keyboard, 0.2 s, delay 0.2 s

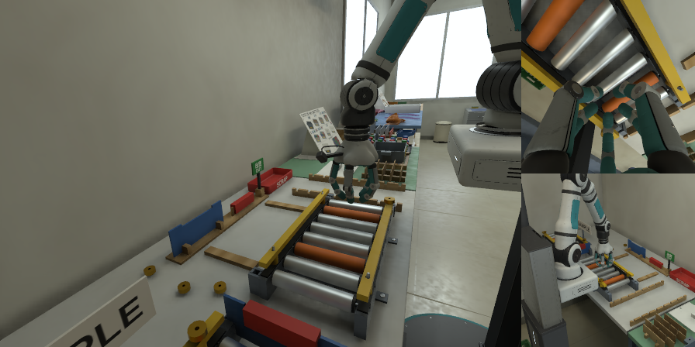R 226 285 628, 0 100 0, 57 0 82, 35, tips 0 -25 146, 25 -8 147, 15 21 146, -15 21 146, -24 -8 146. Base. Camera 421, -2 31 95, 100 8 0

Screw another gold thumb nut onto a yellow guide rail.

> d1 x1 B 19 18 -0.1
